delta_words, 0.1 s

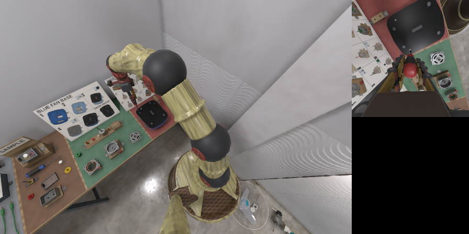R -293 647 513, 0 100 0, 29 0 -96, 28. Camera 1704, 0 87 50, 100 0 0

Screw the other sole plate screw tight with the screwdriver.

R left 1 away 1 ccw 32 close 28
